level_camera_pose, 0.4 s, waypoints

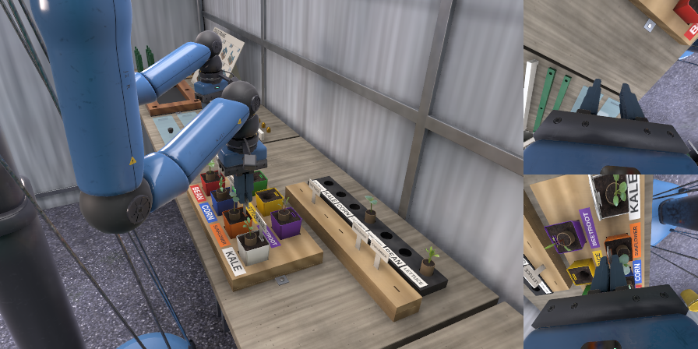R -45 481 734, 0 100 1, -92 0 -39, 7. L -150 455 1118, 0 100 0, -73 0 -68, 35. Base. Camera 1457, -1 50 86, 100 1 0
R489620434500600501408500461007 L463614529500600500427500432035 B500500500

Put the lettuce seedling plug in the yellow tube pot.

R492614432500600501408500461009
